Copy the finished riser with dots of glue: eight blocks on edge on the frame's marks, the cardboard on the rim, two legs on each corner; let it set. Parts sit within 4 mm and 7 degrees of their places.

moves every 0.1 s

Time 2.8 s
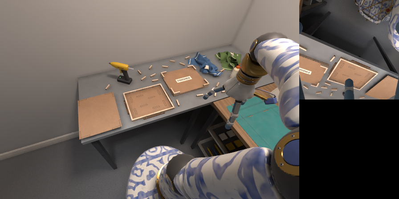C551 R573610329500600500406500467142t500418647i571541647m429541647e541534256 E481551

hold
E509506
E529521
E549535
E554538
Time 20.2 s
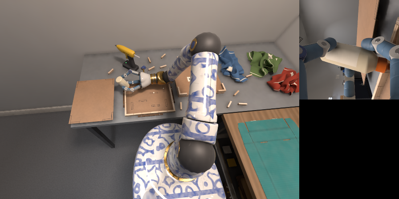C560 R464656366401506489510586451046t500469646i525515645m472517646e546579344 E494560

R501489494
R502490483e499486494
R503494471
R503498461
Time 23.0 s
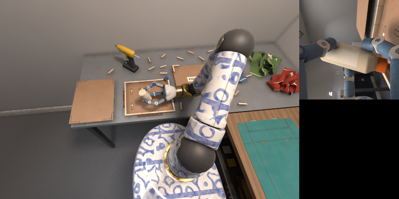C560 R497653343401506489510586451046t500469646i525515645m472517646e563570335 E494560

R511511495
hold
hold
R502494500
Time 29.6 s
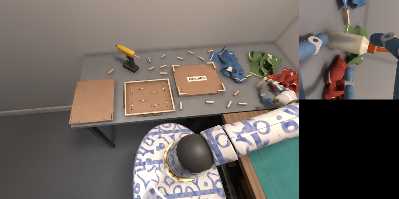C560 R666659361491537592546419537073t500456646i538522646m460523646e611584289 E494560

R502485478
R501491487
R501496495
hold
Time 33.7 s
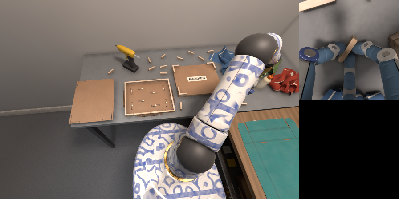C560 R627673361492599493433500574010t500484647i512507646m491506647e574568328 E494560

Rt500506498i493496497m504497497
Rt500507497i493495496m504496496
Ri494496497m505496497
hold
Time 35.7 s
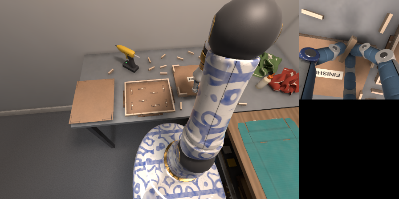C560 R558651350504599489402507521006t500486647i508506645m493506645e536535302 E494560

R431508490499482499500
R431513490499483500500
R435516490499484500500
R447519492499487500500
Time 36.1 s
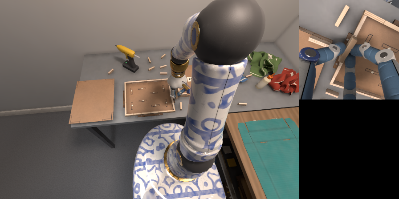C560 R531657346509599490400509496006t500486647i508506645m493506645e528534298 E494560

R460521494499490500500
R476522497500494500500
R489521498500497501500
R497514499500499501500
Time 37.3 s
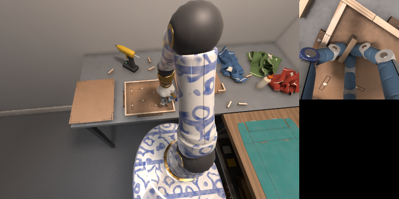C560 R522673345509599490401508488006t500486646i508506645m493506645e520540310 E494560

Rt500504498i498497498m503496498
Rt500501500i499499500m501499500
Rt500499500i501500500m499500500
Rt500499500i501501500m498501500
Rt500498500i502501500m497501500
Rt500497500i503501500m497502501
Rt500493500i507503500m491504501
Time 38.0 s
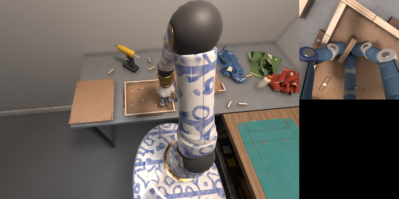C560 R522673345509599490401508488010t500483646i510507645m492507644e520541310 E494560

Rt500491500i508504501m487506502
Rt500492500i507503501m485506502
Rt500496500i505502501m486506503
Rt500501500i503501501m487505504
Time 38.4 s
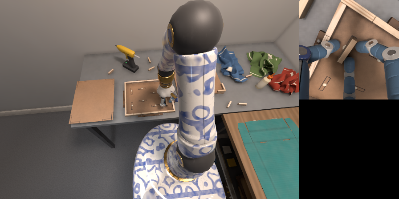C560 R522673345509599490401508488027t500475646i518511646m484510644e520540310 E494560

Rt500500501i501500500m491504503
Rt500504499i496497498m500500501
Rt500505498i494496497m503498500
R500501501499500500500i494496498m504498500
Rm503498500
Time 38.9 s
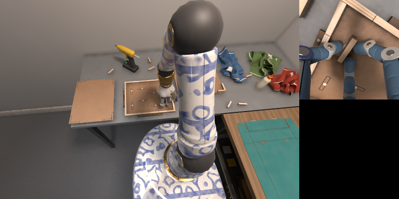C560 R522673345509599490401507488019t500480645i513508644m485509644e520541310 E494560

hold
R500498499t500498502i507504503m494503503
R500488500m492504504
R500475502500501500500m494503503
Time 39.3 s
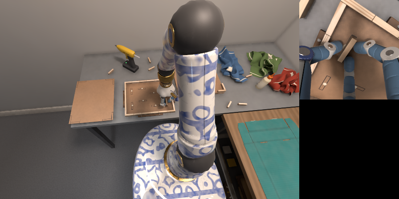C560 R522671345509599489401507488024t500479646i516509646m483510646e521540309 E494560

R501467507501506500500m498501501
R501466515501513500500
R501469529502525499500
R502473539503535499500
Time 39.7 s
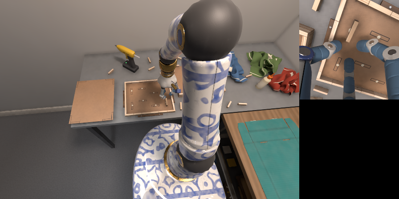C560 R522657351507599490401508508028t500478647i519511647m481511647e523536302 E494560

R502480541503537499500
R503486540503535500500
R502492541503536500500
R502496543503538499500
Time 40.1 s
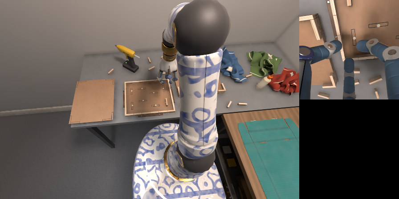C560 R523651369503600491419507558028t500478647i519511647m481511647e521540309 E494560

R502501548504543499500e486522528
R503506552505546499500
R502514550505545499500
R502518544504540499500
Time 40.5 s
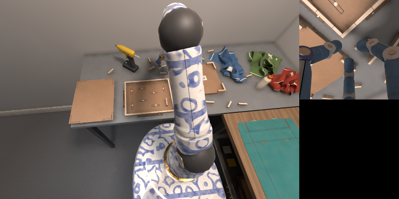C560 R524653389501600495470505595028t500478647i519511647m481511647e516550322 E494560

R502517533504529499500
R501512522503519500500
R501506510502509500500
hold
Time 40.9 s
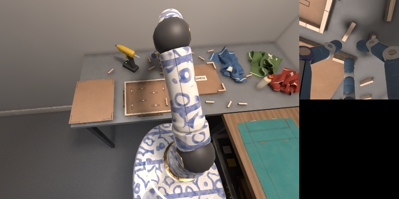C560 R524658399500600498501502600028t500478647i519511647m481511647e514558329 E494560

R500500500501500500500
hold
R500502500
R498510499
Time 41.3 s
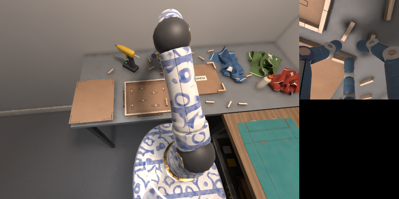C560 R524659400500600499501501600028t500478647i519511647m481511647e514558329 E494560

R495520497
R494525497
R496525498
R498522499
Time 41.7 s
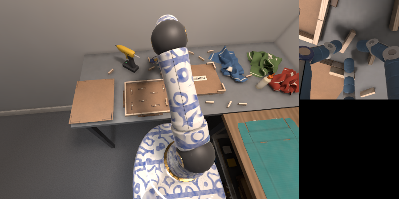C560 R522668399500600498501502600028t500478647i519511647m481511647e513562332 E494560

R499517499
R499509500
R500503500
hold
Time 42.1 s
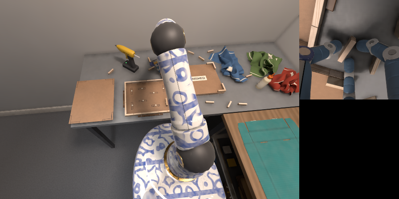C560 R522673399500600498501502600028t500478647i519511647m481511647e512564333 E494560

Rt500503500i498499500m503498500
Rt500505500i496497500m505497500
Rt500505500
Rt500505500i496497500m505497500
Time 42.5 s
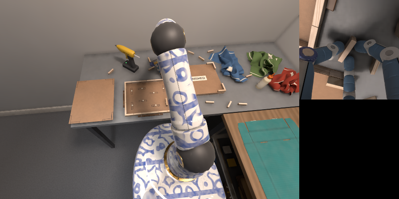C560 R522673398500600499501501600019t500483647i516509647m485509647e512564333 E494560

Rt500505500i495498500m505497500
Rt500505500i495498500m505497500
Rt500500499i495497500m503498500
Rt500499499i495496499m500499499
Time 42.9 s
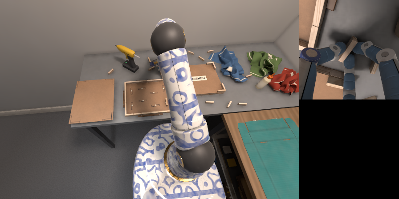C560 R522672399500600499501501600012t500485647i511507647m488507648e512564333 E494560

Ri495496499
Rt500503499i498498499m503498498
Rt500507497i496497497m508495496
Rt500508497i495497496m509495496
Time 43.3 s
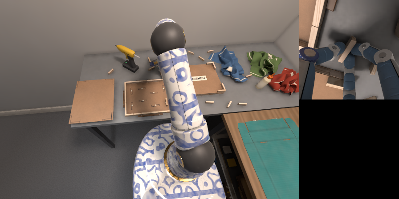C560 R522673398500600499501501600007t500485646i508506646m492506645e512564333 E494560

Rm506495497
Rt500506498i496496497m504496498
hold
hold
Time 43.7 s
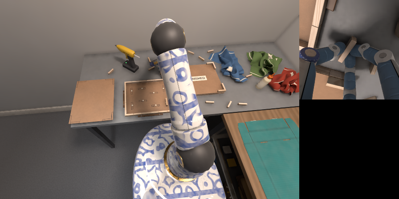C560 R522673398500600499501501600005t500485647i507506645m493506645e512564333 E494560

R500489500
R499479499
R496473494
R492475487499499500500
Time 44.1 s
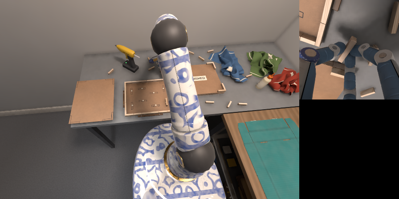C560 R521664397500600499500501600005t500485647i507506645m493506645e512560330 E494560

R485483476
R477491465498498500500e487480475
R470495455498497500500
R466497449497496500500
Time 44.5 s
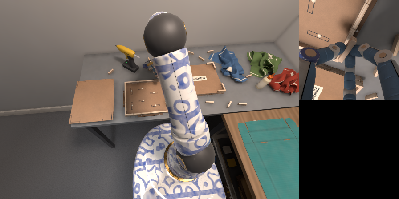C560 R511661381500600497497503600005t500485647i507506645m493506645e508551320 E494560

R465498446497497500500
R464498447497497500500
R465497448497497499500
R468498451496497499500
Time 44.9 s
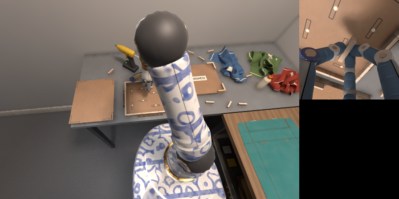C560 R496660359501600494492506599005t500485647i507506645m493506645e505543306 E494560

R475503461497497500500
R482509472
R489515484498499500500
R495517492
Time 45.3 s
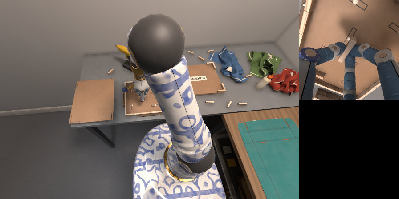C560 R490664348502600491490509599005t500485647i507506645m493506645e503541301 E494560

R499512498
hold
R500500500500500501500
hold
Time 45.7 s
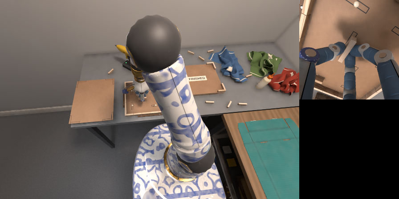C560 R490666348501600491489509599005t500485647i507506645m493506645e501542302 E494560

hold
R500508501
R501516502500500501500
R501517502
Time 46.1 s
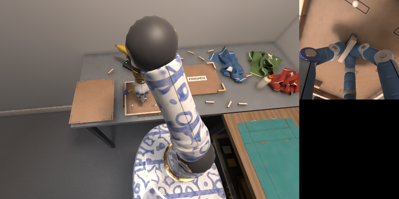C560 R490670348501600490489510599005t500485647i507506645m493506645e501544304 E494560

R500513501
R500507500
hold
Rt500503498i500499499m500499499
Rt500497499i507503501m493503501
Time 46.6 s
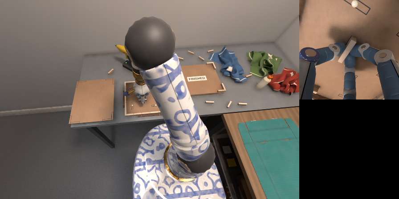C560 R490673349500600491489509599005t500485647i507506645m494505645e500546307 E494560

Rt500493500i512505502m488505502
Rt500493500i513505502m487505502
Ri513506503m487506503
Ri511505503m488506503
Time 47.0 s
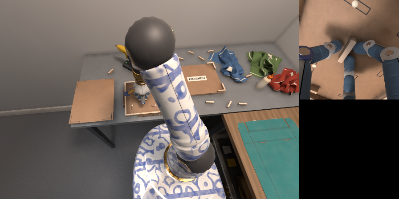C560 R490673349500600491489509599021t500478646i515509645m486508645e500546307 E494560

R500501500499500500500i510505503m489505503
Ri509505503m490505503
Rt500501500
hold
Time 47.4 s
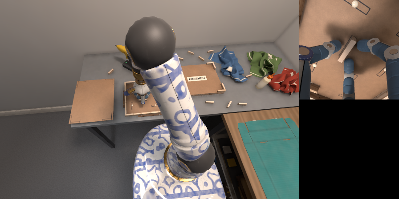C560 R490672349500600490489510599029t500478646i521511646m480511646e500546307 E494560

Rm493504503
Ri505503503
R500501500m495503503
R500491500i504503502m495503503
R500478501i503503502m496503503
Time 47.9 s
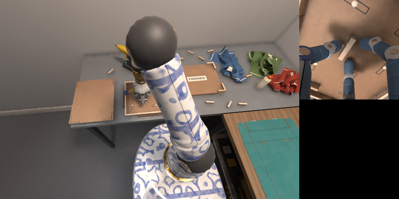C560 R490670349500600490489510599035t500478646i524514648m475514648e501545305 E494560

R502464504500499500500i498499500m502499500e509486481
R503454509500498500500i495497498m505497498
R504445518501496500500i495497498m506497498
R505440525501495500500
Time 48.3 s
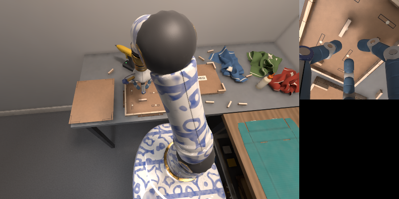C560 R491650354500600492485508599029t500478646i520511647m480512647e506539298 E494560

R507438529501494500500
R507440532501493500500
R509448539501491500500
R510460546501490500500
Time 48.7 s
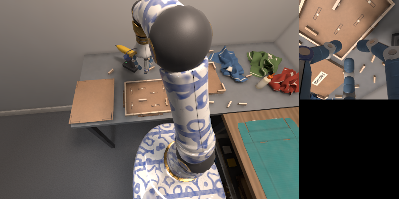C560 R494626369500600493474507596028t500478646i519511647m481511647e511537298 E494560

R512477554502489500500
R513493558502488500500
R512512557502488500500
R512529553503489500500
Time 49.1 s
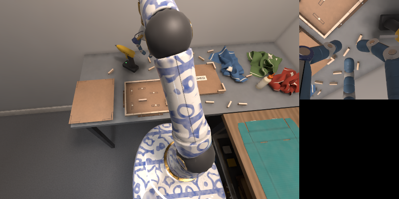C560 R499626392501600495459505591028t500478646i519511647m481511647e509546314 E494560

R510545544503490501500e495533539
R508556536503492501500
R506559531502493501500
R506556527502494501500
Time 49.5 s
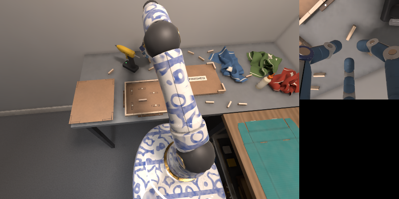C560 R502648407501600497449503586028t500478646i519511647m481511647e508561329 E494560

R505544520502496501500
R503529513502497500500
R502515506
hold
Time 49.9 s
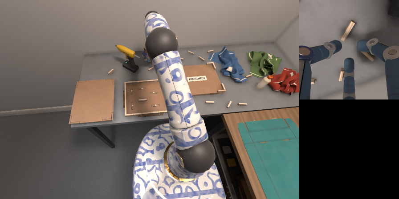C560 R503659411501600498446502584028t500478646i519511647m481511647e508570336 E494560

hold
R500499500
hold
hold
R499510497
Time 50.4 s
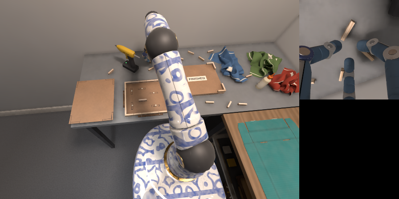C560 R503659412501600499446501584028t500478646i519511647m481511647e508569336 E494560

R497521495
R496526495
R497525496
R499522497
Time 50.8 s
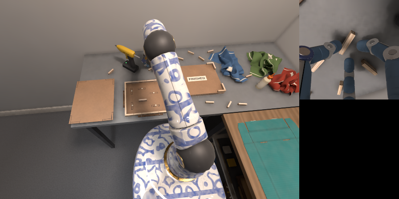C560 R502669409501600499446502584028t500478646i519511647m481511647e507572337 E494560

R500517499
R500510499
hold
hold
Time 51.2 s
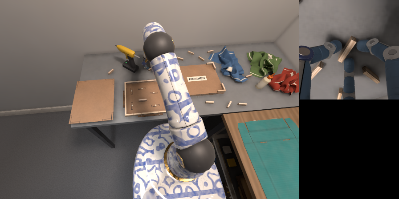C560 R502673409501600499446501584028t500478646i519511647m481511647e507574338 E494560

Rt500502500i498499500m503498500
Rt500504500i496498500m505497500
Rt500504500i496498500
Rt500504500i496498500m505497500
Rt500504500i496497500m505497500
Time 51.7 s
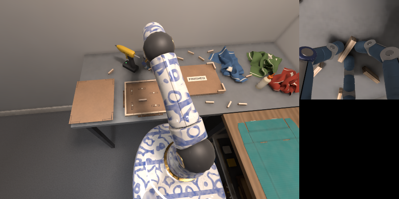C560 R502673409501600499446501584018t500483646i516509647m486508647e507574338 E494560

Rt500504500i496497500m505497500
Rt500504500i496497500m505497499
Rt500499500i495497500m501499499
Rt500499500i495497500
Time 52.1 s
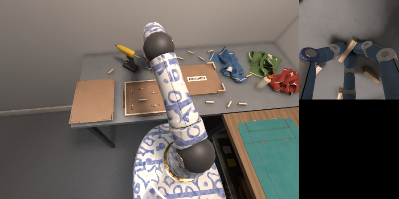C560 R502673409501600499446501584011t500485647i512507647m490507647e507574337 E494560

Ri494496499
Ri494496499
Rt500502499i498498499m500499500
Rt500506498i496497497m505497498
